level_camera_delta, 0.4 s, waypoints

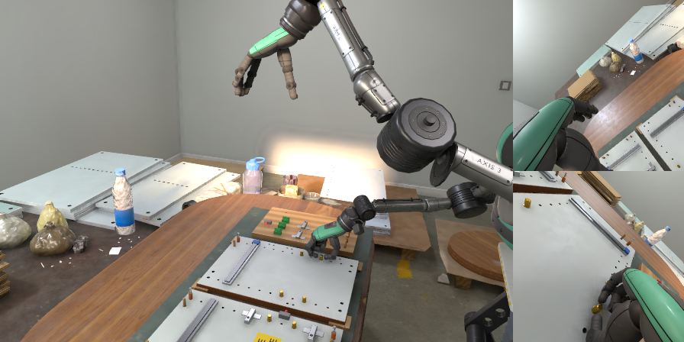R 222 676 1078, -6 100 1, -98 -6 18, 8, tips 17 30 106, 18 63 107, 7 44 71, -10 41 61, -22 40 55. L 28 117 852, 0 100 0, 90 0 -44, 96, tips 15 12 123, 21 -106 124, 4 -106 125, -13 -107 122, -28 -104 102. Base. Camera 884, 1 33 94, 100 -2 0

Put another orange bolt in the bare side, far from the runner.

R501460505500500500501t500500500i500500500m499500503r500500503l501500503 L500500500500500500500 B500500500
